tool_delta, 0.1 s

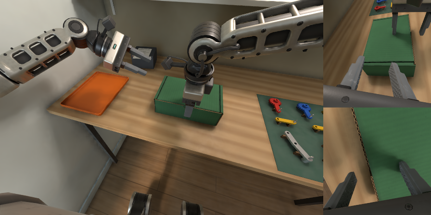R 94 312 294, 4 99 16, 27 -17 95, 76. L -57 236 401, 88 48 -1, -24 43 -87, 44. Base. Head 9 49. Camera 392, 0 75 66, 100 0 0

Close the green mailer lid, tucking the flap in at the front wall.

R501498508501500500499 L500500500 B500500500 E499499
